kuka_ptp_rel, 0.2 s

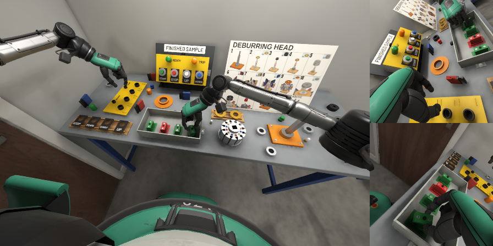R joints 72 27 -81 88 100 -65 -42, 417 37 41, -15 -4 -99, -13 99 -2, 5, tips 16 33 124, 25 61 125, 6 45 63, -10 43 56, -22 42 51. L joints 100 61 -105 63 133 -71 -76, 547 389 133, -1 0 -100, -36 93 0, 15, tips 15 -25 124, 15 -69 125, 6 -43 74, -10 -40 66, -21 -39 59. Torso joints 283. Base. Head 9 49. Camera 112 14 488, 58 10 -81, 15 -99 -1

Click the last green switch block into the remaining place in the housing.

R: PTP_REL {A1 1.22, A2 -0.68, A3 -1.43, A4 0.01, A5 -2.64, A6 0.44, A7 9.72}
R: GRIP(0.0)
R: SET_thumb({thumb_x 3.9, thumb_y 15.7, thumb_z -12.4})
R: SET_index({index_x 3.3, index_y -14.5, index_z -13.0})
L: PTP_REL {A1 -0.25, A2 -0.14, A3 0.06, A4 -0.63, A5 0.28, A6 -0.21, A7 -0.48}
L: GRIP(15.2)
